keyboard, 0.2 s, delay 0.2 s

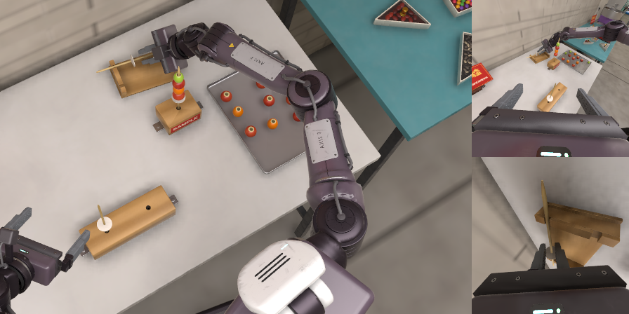R -98 1546 906, -67 72 18, 34 52 -78, 18. L -226 1231 351, 34 55 76, 93 -8 -36, 110. Base. Camera 2405, 8 92 38, 100 -9 0

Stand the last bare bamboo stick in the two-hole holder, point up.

R> f1
